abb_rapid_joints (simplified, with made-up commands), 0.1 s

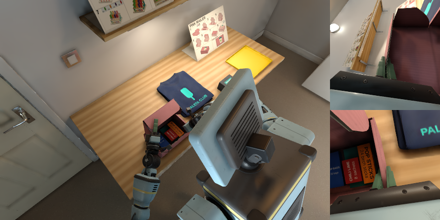R joints 100 33 -88 120 48 -89 87, 486 -103 44, 44 0 -90, 0 -100 0, 9. L joints 59 40 -45 118 -11 -9 -41, 557 75 221, 68 -70 21, 31 1 -95, 3. Torso joints 394. Base. Camera 160 356 1090, 41 -35 -84, -66 -75 0
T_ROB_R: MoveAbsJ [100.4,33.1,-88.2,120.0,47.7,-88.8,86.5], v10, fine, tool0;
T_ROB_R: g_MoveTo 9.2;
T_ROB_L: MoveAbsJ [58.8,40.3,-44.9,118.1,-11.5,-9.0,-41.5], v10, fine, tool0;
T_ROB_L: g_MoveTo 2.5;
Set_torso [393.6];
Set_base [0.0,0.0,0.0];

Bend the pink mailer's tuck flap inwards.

T_ROB_R: MoveAbsJ [100.4,33.3,-88.3,120.2,47.3,-88.6,86.5], v10, fine, tool0;
T_ROB_R: g_MoveTo 0.0;
T_ROB_L: MoveAbsJ [69.8,46.4,-53.6,123.6,1.6,-21.6,-36.0], v500, fine, tool0;
T_ROB_L: g_MoveTo 0.5;
Set_base [0.0,-0.1,0.0];
